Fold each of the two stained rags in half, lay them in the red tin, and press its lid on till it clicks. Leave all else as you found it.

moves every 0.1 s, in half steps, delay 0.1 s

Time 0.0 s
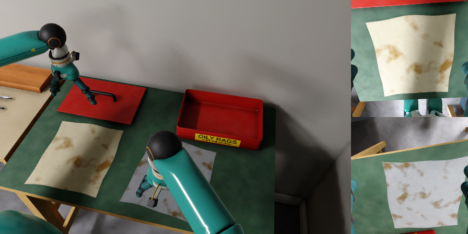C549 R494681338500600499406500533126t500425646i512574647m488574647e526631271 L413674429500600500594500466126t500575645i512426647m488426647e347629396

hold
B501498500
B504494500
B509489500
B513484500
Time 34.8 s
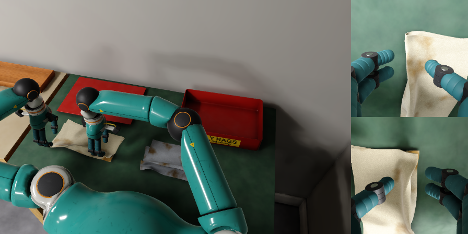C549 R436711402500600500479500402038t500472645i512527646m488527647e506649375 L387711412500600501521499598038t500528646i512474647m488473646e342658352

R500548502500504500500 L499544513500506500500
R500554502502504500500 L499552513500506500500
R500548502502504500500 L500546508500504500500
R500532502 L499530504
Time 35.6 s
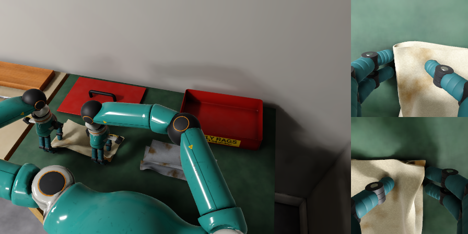C549 R436724402500600501476501403038t500472645i512527646m488527646e506656377 L387724414500600501525499597037t500528645i512474647m488473646e343657355

hold
Rt500505500i500496500m500495500 Lt500496500i500505500m500504500
hold
Lt500496500m500504500
Rt500499500i500496500m500495500 Lt500495500i500505500m500504500
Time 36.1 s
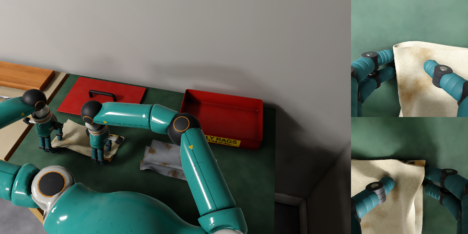C549 R436724402500600501476501403036t500473646i512525646m488527647e506656377 L387724414500600501525499597034t500526645i512474647m488475646e343657355

Rt500499500i500496501m500494500 Lt500495500i500506500m500504500
Ri500496501 Lt500495500m500504501
Ri500495500m500494500 Lt500499499m500504500
Ri500494500m500494500 Li500507499m500505500
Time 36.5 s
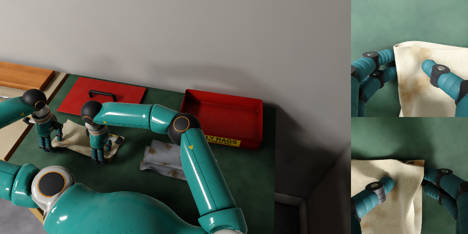C549 R436724402500600501476501403034t500471646i512520647m488525647e506656377 L387723414500600501524499597029t500523646i512475647m488480647e343657355

Rm500493500 Lm500506500
R501508504i500494500
Ri500494500 Lt500501500m500505500
Ri500494500m500492499 Lm500506500
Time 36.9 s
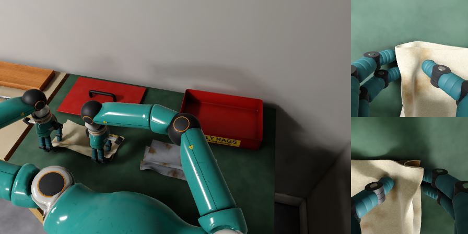C549 R436724402500600500476500403031t500471646i512515647m488524648e506656377 L387724414500600500524500597027t500524645i512476647m488485647e343657355

Ri500494500 Li500506500
Ri500494500 Li500505500
Ri500494500 Li500505500m500507499
Ri500494499 Li500505500
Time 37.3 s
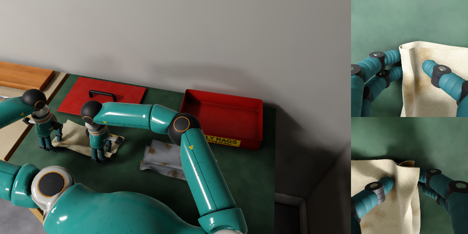C549 R436724401500600500476500403028t500471646i512509647m488524648e506656377 L387723414500600500525500597023t500525645i512483647m488486647e343657355

Ri500493499 Li500505500m500507499
Rt500507498i500495498m500493498 Li500505500m500508499
Rt500520493i500488493m500483494 Li500505500
Rt500530487i500481488m500475490 Li500505500
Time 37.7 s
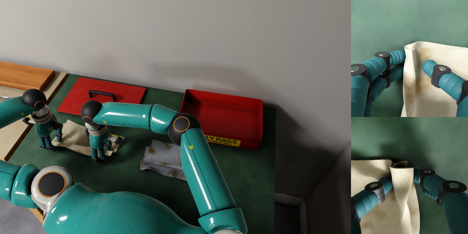C549 R436724401500600500476500403021t500474645i512501646m488522647e506656377 L387723414500600500525500597020t500525645i512489647m488487648e343657355

Rt500528487i500480488m500475490 Li500506500m500509499
Rt500521490i500481490 Li500506500
Rm500491497 Li500506499
Rt500521490i500479489 Li500506499m500510498
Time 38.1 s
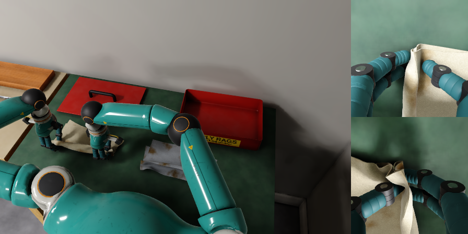C549 R436725402500600501476501403000t500487641i512498644m488502640e506656377 L387723414500600499525501597017t500525645i512494647m488487649e343657355

Rm500492497 Li500504500
Rm500491496 Lm500511498
Rt500522489
Rm500490496
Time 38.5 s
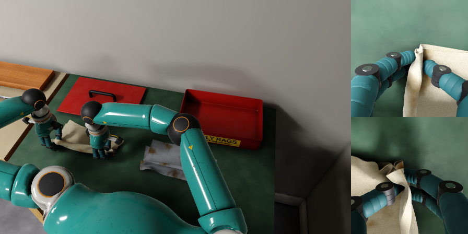C549 R436724402500600501476501403000t500487642i512498645m488501641e506656377 L387723414500600499525501597014t500525645i512500647m488488649e343657355

Lm500512498
Rt500523488m500490495 Lt500496499i500504498m500511496
Lt500484495i500513493m500520491
Lt500473489i500520488m500528485
Lt500473486i500520487m500525485
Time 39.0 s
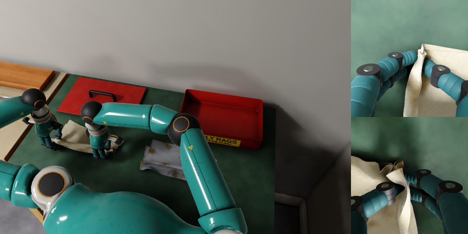C549 R436724402500600501476501403000t500487642i512498645m488501641e506656377 L387723414500600500525500597004t500520644i512503645m488495647e343657355

Lt500475488m500519489
hold
hold
R501494504t500518491i500483490m500493497 L500492500t500481492i500516490m500514492
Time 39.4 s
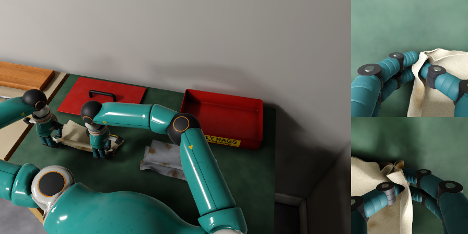C549 R436724402500600501476501403000t500487643i512498645m488501642e506656377 L387724415500600501525499597000t500517643i512503645m488501644e343657355

R499482506t500513494i500487493m500497499 L502480501t500486495i500512493m500510495
R498466509498500500500t500510496i500489495m500499500 L503466505t500490497i500510495m500507497
R497456507t500508498i500491496m500501501 L506458507t500493498i500508496m500505498
R499460506t500506498i500492496m500502501 L506462507t500494498i500507496
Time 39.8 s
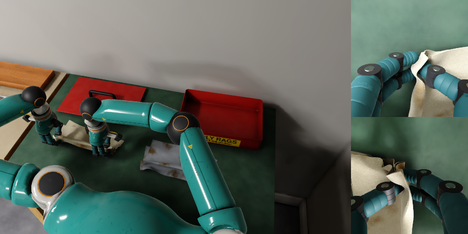C549 R436720403500600500476500403000t500487643i512498645m488501642e505654377 L388720415500600500525500597000t500516643i512503645m488502644e343657355

R499470506i500493497m500502501 L505472505t500495498i500506497m500504498
R499484504t500505498i500494497 L503486503t500496499m500503499
R500496500t500504499m500501501 Li500505498
Rm500501501 Lt500497499i500504498
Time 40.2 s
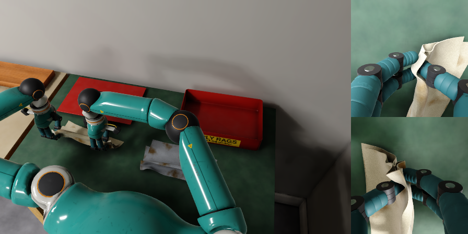C549 R436714404500600500476500403000t500487643i512499646m488504643e504651376 L389714416500600500525500597000t500517643i512502646m488502645e343656357

Lm500502499
Ri500495497 Lt500497499
Rt500503499
hold
hold
Ri500495498
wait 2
R501492504 L501490504
R502478508504500499500 L502478508502500500500
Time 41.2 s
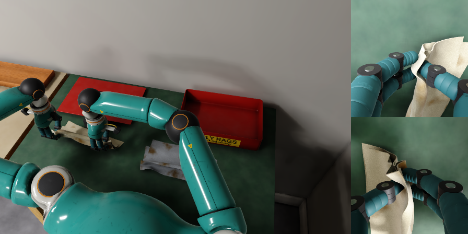C549 R436714404500600500476500403000t500487644i512499646m488505644e505651376 L389713416500600500524500597000t500517644i512502646m488502645e343656357

R512456516506500499500 L512458518506500499500
R526436525508500498500 L528438524509500496500
R550428529510500498500 L552428529509500496500
R575428530510500498500 L573428530507500494500
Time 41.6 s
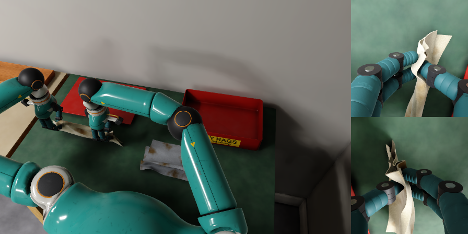C549 R440703409501600505476505403000t500486644i512499646m488505644e506646375 L393703421502600505524494597000t500517644i512502646m488502645e344656360

R589428529508500498500 L587428529507500494500i500503498
R595428527508500498500 L595428527507500494500
R598436524507500496500 L598436524506500492500
R602446522505500497500 L603448521506498492500
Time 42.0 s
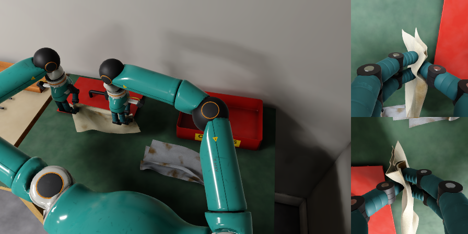C549 R460687415503599512476512404000t500486644i512499646m488505644e522637374 L412687427506599510524488596000t500517644i512502646m488502645e351651375

R609462518506498499500 L608462514504498493500e557468567
R618476512506498499500 L615476508504498493500
R623484508505498497500 L620484503506498492500
R621488507505498497500e599494469 L621490501504496493500
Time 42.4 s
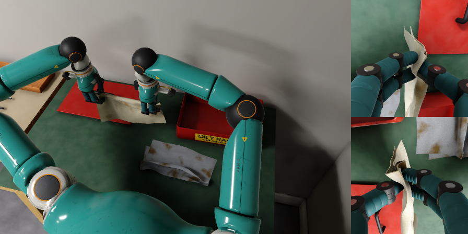C549 R488679418504598517477517404000t500486644i512499646m488505644e548632370 L440679430511598515522483596000t500517644i512502645m488502645e367644394

R621490507506498499500e596496463 L620490503504496493500
R623490506506498499500 L620490503506498492500
R621490507505498497500 L620490503506498492500e588474541
R619488509505498497500 L620490503504496493500e594474536
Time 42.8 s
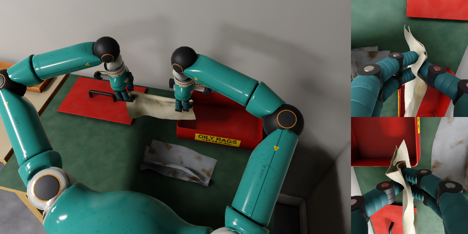C549 R511677420504598521479521405000t500486644i512499646m488505644e564632363 L463677430515597518519479596000t500517644i512502645m488502645e381640403

R619494516506498499500 L616494512506496492500e596482531
R617500524508498498500 L614500523506498492500e595492527
R612506533507500496500 L612506533506500492500e594498523
R609510538507500496500 L608510539506500492500e592502518
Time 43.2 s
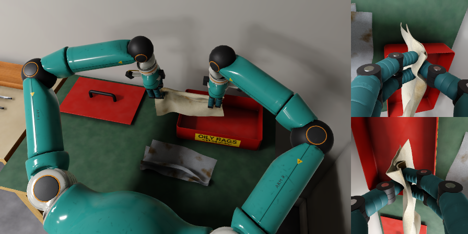C549 R537676424505596526481526405000t500486644i512499646m488505644e580635354 L489676434519596522515475595000t500517644i512502645m488502645e403635410

R610510540508500498500 L606512541508498492500
R610510542508500498500 L608512543508498492500
R597514547508500498500 L597516547508498492500
R581520555510500498500 L579522556509500494500
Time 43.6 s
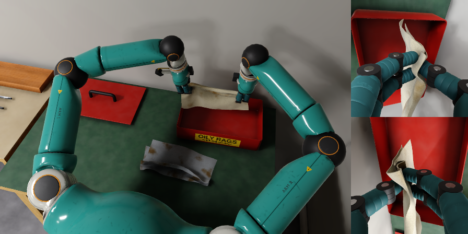C549 R561678433506595531481532407000t500486644i512499646m488505644e587640350 L513678443524593527513469594000t500517644i512502645m488502645e424637413

R556528565510500498500 L555530567507500496500
R534536574508502498500 L532536577507498496500
R518546570 L517546572
R508554554503500497500 L507556556504500499500
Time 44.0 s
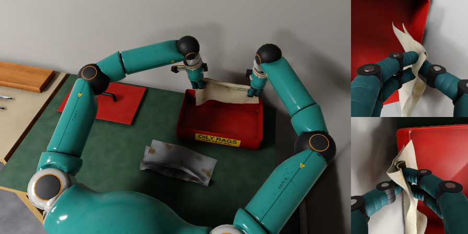C549 R572685448507593536481537409000t500486644i512499646m488505644e586646355 L525685457526591532511464593000t500517644i512502645m488502645e439643414

R503562522500500498500 L502564524500500500500
R498568490494500501500e510520500 L496568491496502501500
R492568465490500502500 L492568465492502502500
R488564449490500502500 L489562451488502501500
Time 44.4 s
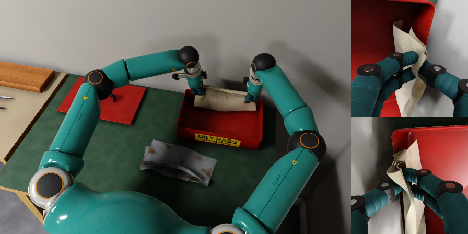C549 R573700451507594533481534408000t500486644i512499646m488505644e584652359 L525700460526592530512466593000t500517644i512502645m488502645e441650416

R487558444488500503500 L487558445488502501500
R489554443488500503500 L487554444488502503500e481508506
R489550445488500503500 L489550443488504503500e485510506
R490546449488500503500 L490544447488504503500e487512505
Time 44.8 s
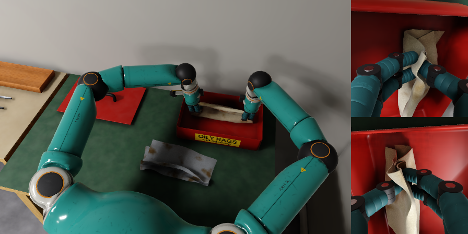C549 R570712438506597525481526405000t500486644i512499646m488505644e591655353 L522712448525594522514474596000t500517644i512502645m488502645e436654418

R491534461488500503500t500501499i500499498m500503500 L490536459490502502500t500499500i500499500m500498500e489514505
R494520475492500502500t500496500i500510500m500509501 L494520475492500502500t500502501i500488501m500488501
R497512486t500492501i500520500m500515502 L497510488t500505502i500479502m500479502
Rt500491502i500522501m500514502 L499502496t500506502i500478501m500479502
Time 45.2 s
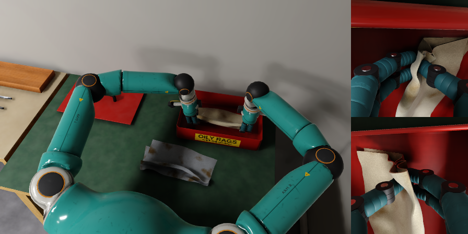C549 R568719430504598519480520404005t500485644i512503646m488510645e594657350 L520719440524596515515481597004t500518644i512497646m488497645e433656419

Ri500516500 Lm500485501
Lt500502500
R500500500i500503500m500502500
hold
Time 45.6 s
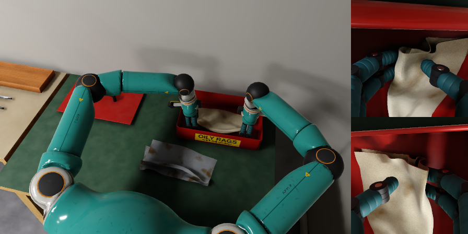C549 R568719430504598519480519404027t500477646i512522646m488521647e594657350 L520719440523596515515481597027t500523645i512478647m488479647e433657419

hold
R500490498 L500492500
R500478498 L500480498
R499460496 L499460496
R498444492 L498442492
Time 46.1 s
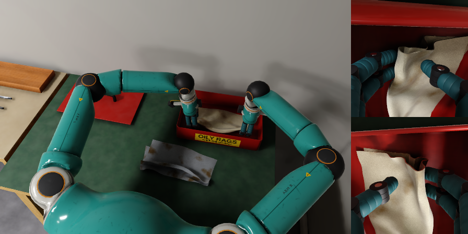C549 R568717430504598519480519404028t500477646i512522646m488522647e594656350 L520717440523596515515481597028t500523645i512478647m488478647e433656419

R493434487498500500500 L493434487
R483436479t500497500i500502500m500503500 L485436479499502502500t500503500i500498500m500498500
R460450462496500501500t500495500i500505500m500505500e497466488 L462450462495502505500t500505500i500495500m500495500
R437466443492500502500 L437466443494500510500t500505500
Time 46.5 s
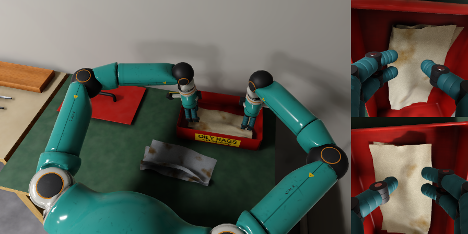C549 R566704427504598518480519404029t500477646i512523646m488522647e594651348 L519704437523596515516481597028t500523645i512478647m488478647e431649417

R422480430490500502500i500503500 L420480430493500512500
R414490421488500503500 L414488421491502514500
R414494419488500503500 L414494419491504514500
R415500415488502503500 L414500419491504514500e446482488
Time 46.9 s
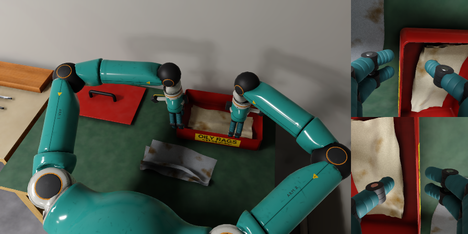C549 R548698410503599511480512403038t500472646i512527646m488527647e593645345 L500698420514599509519488598038t500528645i512473647m488473647e415643416

R420514412490506502500e494484499 L423516424491506514500e452488489
R428530410491510504500e494492501 L433532425493510512500
R436544412491514504500e497500505 L443542431493514512500
R441548415491514504500e492500510 L450546436493516512500
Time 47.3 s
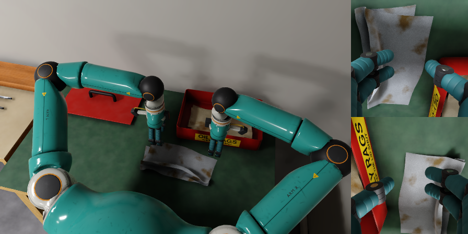C549 R533701393502600505476506403038t500472646i512527646m488527647e592643345 L485701405507600504524494597038t500528645i512473647m488473647e408641414

R453538431493512504500 L462538449494512508500
R471524455495508503500 L474524467497506505500
R485512479 L488512484499504502500
R494504493498500500500
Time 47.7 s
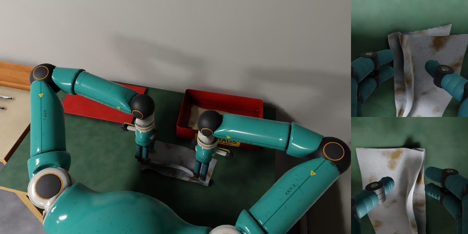C549 R523710377500600500467501406038t500472646i512527646m488527647e591643347 L476710393500600501533499594038t500528645i512473647m488473647e404644414

hold
L500500500
hold
R502512500500498500500 L500512498500498500500
